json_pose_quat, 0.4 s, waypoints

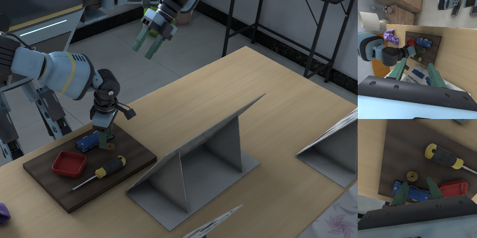R 505 -15 852, 0 -1 -100, 56 -83 1, 48. L 457 170 1080, 0 -67 -74, 11 73 -67, 55. Base. Camera 1439 -730 1895, -52 58 -63, 70 71 8
{"right": {"position": [0.505, -0.015, 0.852], "rotation": [0.005, 0.956, 0.293, -0.001], "gripper": 0.048}, "left": {"position": [0.457, 0.170, 1.080], "rotation": [0.018, 0.049, 0.931, -0.361], "gripper": 0.055}, "base": [0.000, 0.000, 0.000]}

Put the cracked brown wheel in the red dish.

{"right": {"position": [0.504, 0.002, 0.851], "rotation": [0.004, 0.967, 0.254, 0.003]}, "left": {"rotation": [0.019, 0.049, 0.931, -0.361]}}
